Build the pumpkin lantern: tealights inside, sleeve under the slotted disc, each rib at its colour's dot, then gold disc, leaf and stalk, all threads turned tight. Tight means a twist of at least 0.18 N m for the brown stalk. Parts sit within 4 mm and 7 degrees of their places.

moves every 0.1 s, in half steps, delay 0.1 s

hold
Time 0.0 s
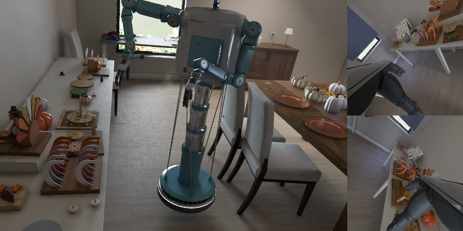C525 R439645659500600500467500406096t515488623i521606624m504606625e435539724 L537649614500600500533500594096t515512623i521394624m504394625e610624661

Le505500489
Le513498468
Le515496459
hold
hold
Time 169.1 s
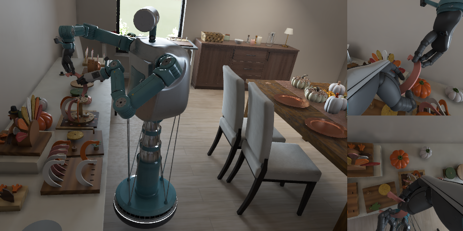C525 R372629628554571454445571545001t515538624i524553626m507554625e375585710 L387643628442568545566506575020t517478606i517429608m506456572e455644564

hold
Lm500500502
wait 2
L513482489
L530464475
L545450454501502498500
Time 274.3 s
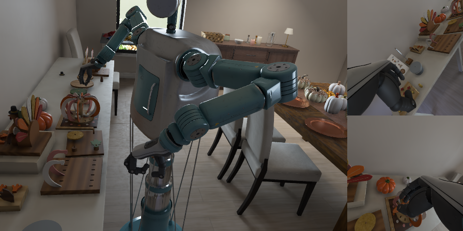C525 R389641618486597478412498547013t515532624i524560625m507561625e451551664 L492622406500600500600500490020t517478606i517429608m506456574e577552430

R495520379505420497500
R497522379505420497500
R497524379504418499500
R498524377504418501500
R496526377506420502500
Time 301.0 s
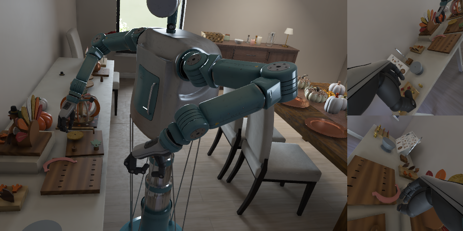C525 R385681558500600499465499406013t515532624i524561625m506560625e408585631 L492622406500600500600500490020t517478606i517429608m506456574e577552430

R503540436502458501500e433470362
R500542454501474502500e455484382
R499542479502488501500e483510431
R503534497e499520473
R503516503
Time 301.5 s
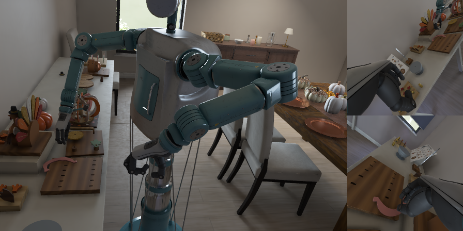C525 R385692548500600500485500401013t515532624i524561625m506560625e399583608 L492622406500600500600500490020t517478606i517429608m506456574e577552430

hold
hold
hold
R500474500
R500442500
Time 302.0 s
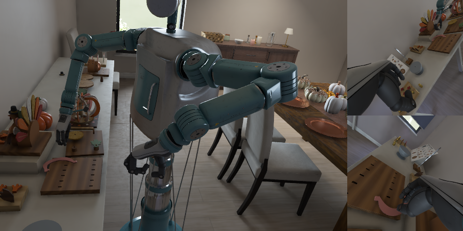C525 R385690548500600500485500401013t515532624i524561625m506560625e399582609 L492622405500600501600500490020t517478606i517429608m506456574e577552430

R500410500
R502396501
R500418500
R500452500e501460511
R502472501e503480511
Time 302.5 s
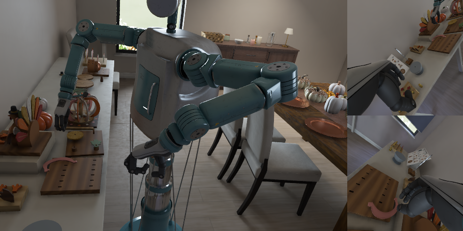C525 R384670548499600500485500401013t515532624i524561625m506560625e398566615 L492622405500600501600500490020t517478606i517429608m506456574e577552430

R500474500e508496525 Le501500498
R500472500e509498527
R502472501e510498525
R501472498e510496525
R500474500
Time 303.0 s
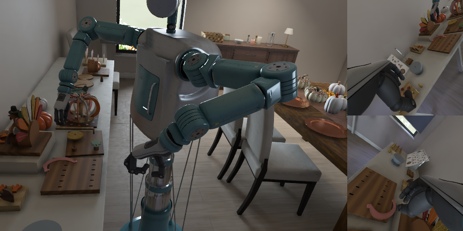C525 R385662548500600500485500401013t515532624i524561625m506560625e401564621 L492622406500600500600500490020t517478606i517429608m506456574e577552430

R502472501
R501444498e519498538
R501406498e532498565
R499378502e536498568
R499370502e532488552
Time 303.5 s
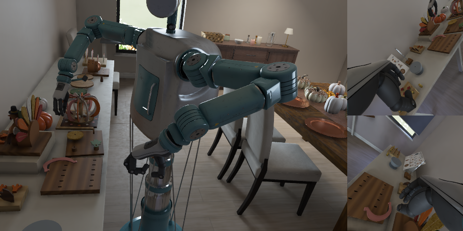C525 R385644548500600500485500401013t515532624i524561625m506560625e407563633 L492622406500600500600500490020t517478606i517429608m506456574e577552430

R500376500e525480538
R499384498e517472521
R500404500e511472511
R500424500e508482508
R500454500e505490505
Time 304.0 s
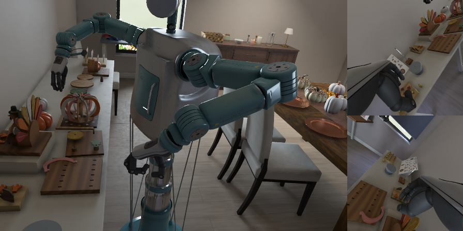C525 R385616548500600500485500401013t515532624i524561625m506560625e411558639 L492622405500600501600500490020t517478606i517429608m506456574e577552430

R500482500
hold
hold
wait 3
R498502499
hold
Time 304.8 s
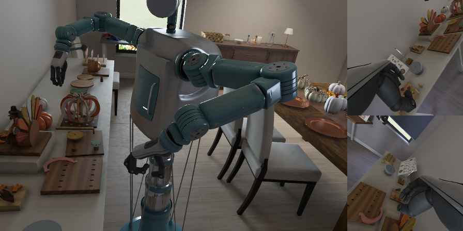C525 R384614548500600500485500401013t515532624i524561625m506560625e411557639 L492622406500600500600500490020t517478606i517429608m506456574e577552430

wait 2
Rt500499500i500503501
Rt500488502i499515503m499491492
Rt500472502i497530502m499482474
Rt500463499i494536498m500484459
Rt501468497i495529496m501494461
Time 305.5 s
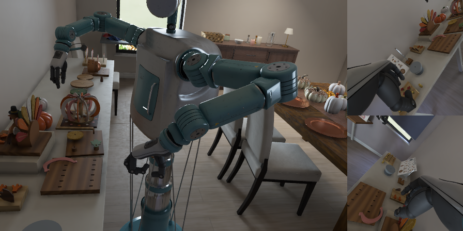C525 R384614548500600500485500401044t515507627i521590628m505543598e411557639 L492622406500600500600500490020t517478606i517429608m506456574e577552430

Ri494516496
hold
Rt500497499
Rt500502500i500499500m500500499
R500502500t500510501i500494502
R502506501t500514501i500489502
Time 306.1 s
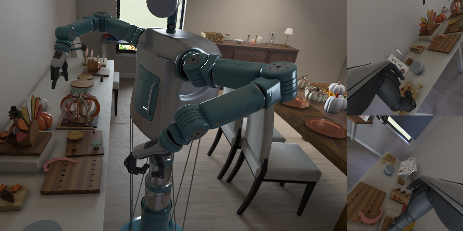C525 R384614548500600500485500401069t515490624i515605624m506544575e411557639 L492622406500600500600500490020t517478606i517429608m506456574e577552430

R502536501t500513497i500485499
R500578500t500512491i500488496
R498612499t500513483i499490490
R498628499i500489484
R500632500t500510491i501489487e478534467
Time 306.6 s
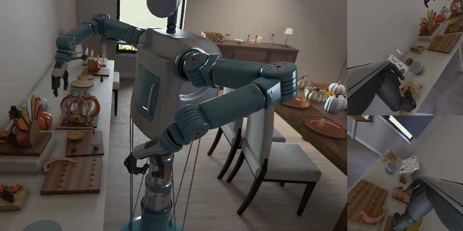C525 R384632548500600500485500401035t516513612i515584618m506544574e409563636 L492622406500600500600500490020t517478606i517429608m506456574e577552430

R502632501t500504497i501491493
R500632500t501503499i501498498
R499632502i500499499
R499632502t500502499i500497499m500500499e488572460
R500632500t500501500i500498500m500500499e496580462
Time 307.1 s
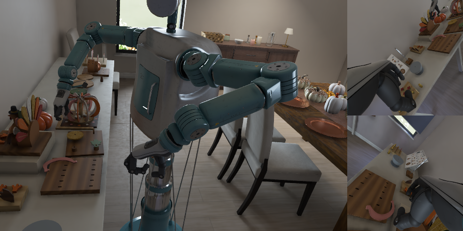C525 R385666548500600500485500401024t517519607i516574607m506544574e403576625 L492622406500600500600500490020t517478606i517429608m506456574e577552430

R500630500i500499500e503588459
R498626499t500503499i500497499m500500499
R498610501t500499500i500499500m500500501
R497584503t500501500i500501500
R498550501
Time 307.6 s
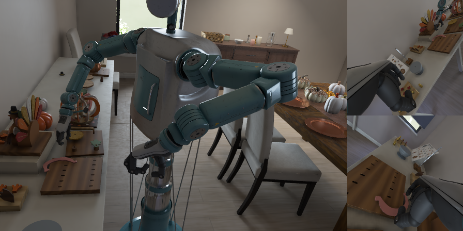C525 R385698548501600500485500401021t516521606i517571607m506544574e408600617 L492622405500600500600500490020t517478606i517429608m506456574e577552430

R500522500
hold
hold
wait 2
R500502500
R501522498501500502500
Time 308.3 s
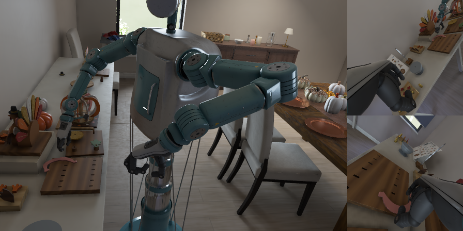C525 R385702548500600500485500401021t516522606i517572607m506544574e409603616 L492622406500600500600500490020t517478606i517429608m506456574e577552430

R501544496503502503500
R501558496505502503500
R501558496
R501550498501500502500
R500538500
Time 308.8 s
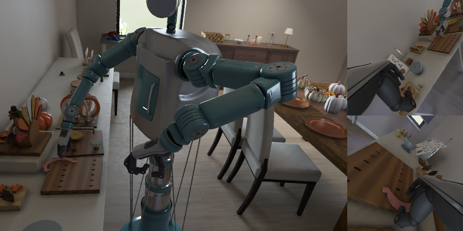C525 R385714547498600503484502401021t516522606i517572607m506544574e415614610 L492622405500600501600500490020t517478606i517429608m506456574e577552430

R498528501
R499524502
R500516500
R500506500
Ri500500502
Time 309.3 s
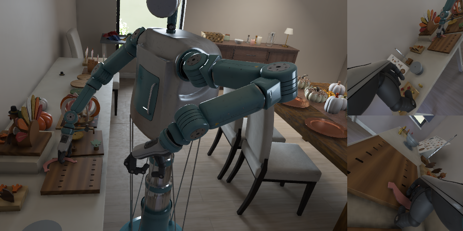C525 R384720547498600502484502401021t516522606i517572606m506544574e419619607 L492622406500600500600500490020t517478606i517429608m506456574e577552430

R501502502502500501500
hold
Ri499501502
hold
Ri499502502
hold
Rt501505500i501496501
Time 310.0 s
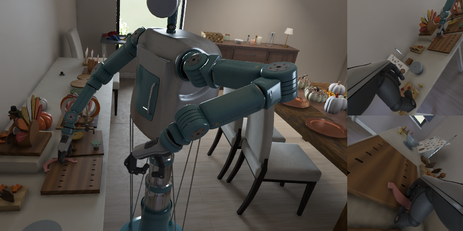C525 R385719547497600503484502401020t516522606i517571607m506544574e418619607 L492622406500600500600500490020t517478606i517429608m506456574e577552430

hold
Ri501495500
Rt500502500i500495500
Ri500496501
R501504502t500502500i500496501
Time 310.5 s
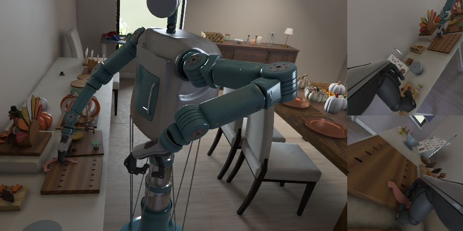C525 R384719547497600503484502401012t517527606i518565607m506544574e418619607 L492622406500600500600500490020t517478606i517429608m506456574e577552430

Rt500499499i500500501
Rt500502499i500499499m500500497
R501502504
R501498502t500503499i500497499m500500497
R499492502m500500497
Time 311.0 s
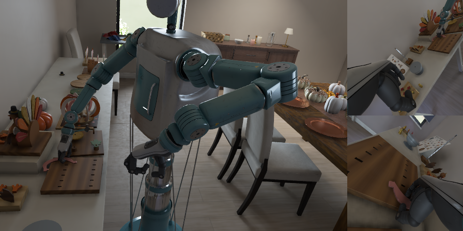C525 R385719548497600503484503401011t517528606i518565607m506544571e418618607 L492622406500600500600500490020t517478606i517429608m506456574e577552430

R498486499i500496499m500500497
R498480499m500500497
R501480498i501495499m500500497e481474507
R501478498m500500497
R500474500
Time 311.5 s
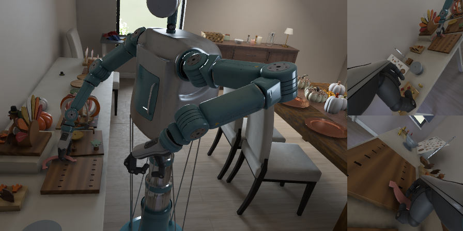C525 R384715547497600503484503401011t517528606i518565608m506544567e414613609 L492622406500600500600500490020t517478606i517429608m506456574e577552430

R500468500m500501498
R499462502
R500458500
R500454500
R501462498
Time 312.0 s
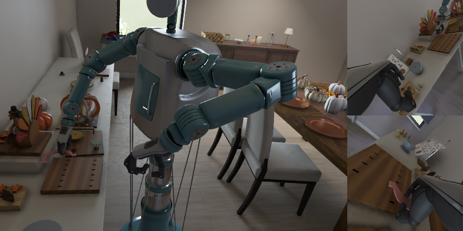C525 R384704548497600503484503401011t517528606i518564608m506545565e407602612 L492622406500600500600500490020t517478606i517429608m506456574e577552430

R502480501
R502496501
hold
hold
hold
Lt500501501i500499502
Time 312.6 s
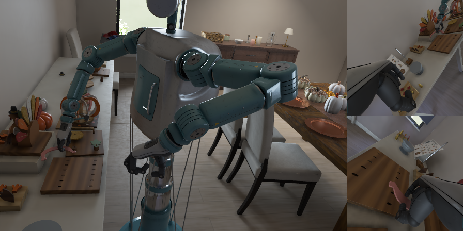C525 R385703547497600503484503401011t517528606i518564608m506545565e405599612 L492622406500600500600500490020t517478606i517428608m506456574e577552430

Lt501505509i500492511m499499512
Lt502517517i501479517m499491532
Lt500527515i505471513m499463546
Lt500528507i506480505m501441536
Lt498518500i505489499m501456517
Lt498508499i503496499m501473502
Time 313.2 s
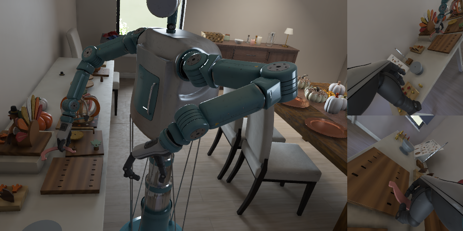C525 R385703547497600503484503401011t517528606i518564608m506545565e406599612 L492622406500600500600500490088t518508624i521398625m505411626e577552430

Li502497499m501488499
hold
Lm500497500
R507496496e486480484 Lt499495501i500509501m500507500
R520486495e467450460 Lt499489501i500514501m500512500
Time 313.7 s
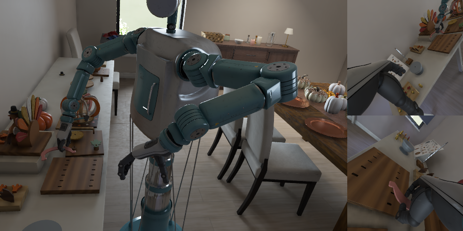C525 R385703548497600503484503401011t517528606i518564608m506545565e405598611 L492622406500600500600500490096t516512623i524395624m506394625e577552430

R528476495498500499500e460430442 Lt500485501i500514501m500512500
R533464494e465426445 Lt500487500i500512500m500512500
R543452487e477438469 Lt500488500i500512500m500512500
R545444479501496502500e487450494 Lt500487500i500511500m500512500
R545442471501490504500e493460504 Lt500487500i500512500m500512500
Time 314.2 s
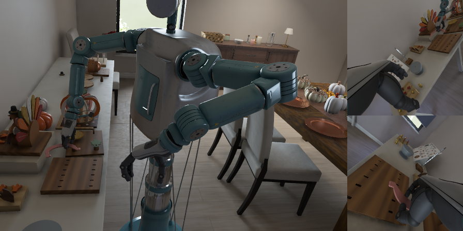C525 R393693544497600502484501401011t517528606i518564608m506545565e397581602 L492622405500600501600500490061t515492624i524417625m506414625e577552430

R540442465497480510500e494464500 Lt500489500i500512500m500512500
R534442459494470515500e495466497 Lt500490500i500512500m500512500
R529444460489464518500e496470499 Lt500491500i500506500m500512500
R525446461487462519500e498474501 Lt500490500i500506500m500505500
R521448462485462519500e499480504 Lt500497500m500505500
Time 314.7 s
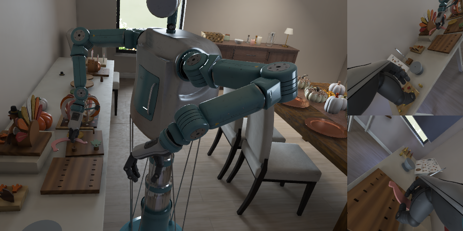C525 R402678534485599495508496400011t517528606i518564608m506545565e396572602 L492622405500600501600500490027t515475624i524433626m506433626e577552430

R517448459485460519500e500484508 Lt500496500m500503500
R515450459483460516500 Lt500498499i500502499m500503499
R515450459482460514500 Lt501493499i499504499m500503499
R513450460480462511500 Lt500499500i500501500m500501500
R511450459478462511500 L498496501t500497500i500501500m500502500
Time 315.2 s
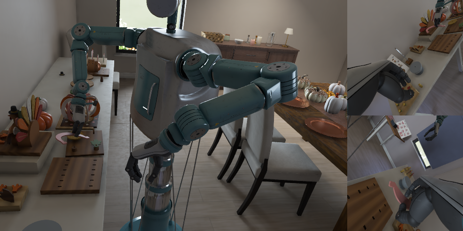C525 R406665523476593473543486411011t517528606i518564608m506545565e396571606 L492622405500600501600500490015t516468624i523439625m506437625e577552430

R507450458478460511500 L490482508t499502501i500498501m500499501
R503450459477460508500 L479468517499504502500i500498500m500499500
R500450461478462506500e520566524 L455460536502516509500
R498448460476462504500e514550502 L430460554504528518500
R498446454474460503500 L414464566506540524500
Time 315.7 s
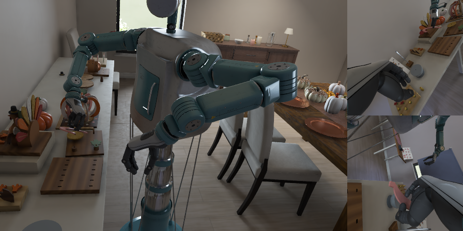C525 R407651512482584448572476435011t517528606i518564608m506545565e401586614 L485615411496600501598504483018t515470625i524437625m506437625e575554428

R495448455475460502500 L412468567507548527500
R495446455475460500500 L409472569511550528500
R493444457476462498500 L409474569515552529500
R491444458480468497500 L407476570517552527500
R488446460485474496500e499516444 L407480570520552526500
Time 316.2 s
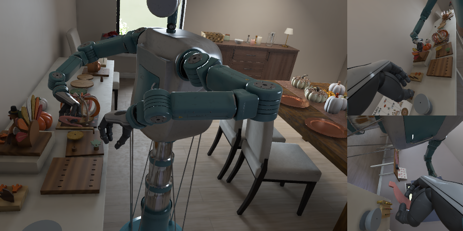C525 R406637500504570429589465471011t517528606i518564608m506545565e401593602 L462607430476596517578529445018t515470625i524436625m506437625e557568417

R488454468490484497500 L407482570523552523500
R491470479 L405482570523552521500
R494482490 L404484572526552519500
R498494499500500500500 L404486574526550517500e343554514
L403490575527550514500e336540533
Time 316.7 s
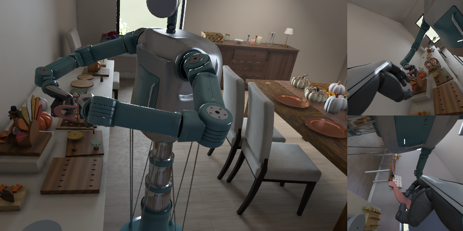C525 R404628493512566426591463481011t517528606i518564608m506545565e400593596 L437602450475583549539555426018t515470625i524436625m506437625e521585415

R500500500 L405494576527546509500e336526549
L414502574521534506500e359528562
L428508568512522503500e395522561
L456518555506510502500e441520542
L481522538
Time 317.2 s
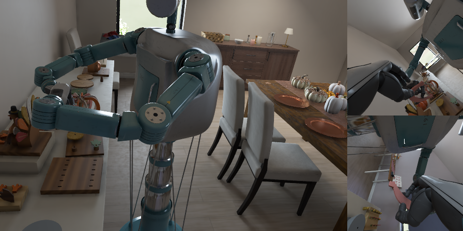C525 R404628493512566426591463482011t517528606i518564608m506545565e400593596 L416601469489571570512570430018t515470625i524436625m506437625e489591428

L495518519
hold
hold
hold
hold
hold
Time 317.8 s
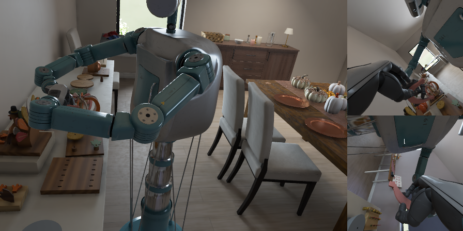C525 R404628493512566426591463482011t517528606i518564608m506545565e400593596 L415604473489571570512571430018t515470625i524436625m506437625e489593429

hold
L494506509496504499500
L489512520492508498500
L489518526492508498500
L494520523
R500500500 L498514514
